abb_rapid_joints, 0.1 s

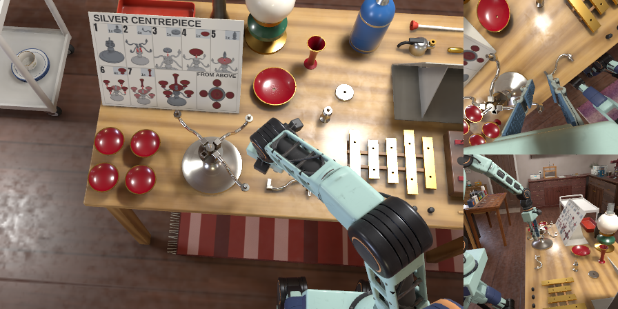R joints -51 20 -14 113 -7 42 71, 414 258 177, 18 -6 -98, -47 -88 -3, 34. Torso joints 340. Base. Camera -19 340 1381, 35 1 -94, 5 -100 1
MoveAbsJ [-51.1,19.8,-13.8,113.3,-6.6,41.7,71.2], vmax, fine, tool0;
g_MoveTo 34.4;
Set_torso [340.1];
Set_base [0.0,0.0,0.0];

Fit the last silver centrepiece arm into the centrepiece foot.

MoveAbsJ [-46.6,19.6,-13.6,115.1,-0.3,39.9,70.6], vmax, fine, tool0;
Set_base [0.1,0.2,0.0];
